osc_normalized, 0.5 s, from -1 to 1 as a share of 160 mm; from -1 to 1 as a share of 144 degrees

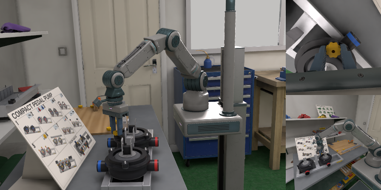R 495 431 975, 0 0 -100, 71 -71 0, 28. Base. Camera 434 1627 1399, -4 -97 -22, -100 6 -4

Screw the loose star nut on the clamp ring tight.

[-0.002, -0.001, -0.001, 0.004, 0.001, -0.434, 1.00, 0.000, 0.000, 0.000]
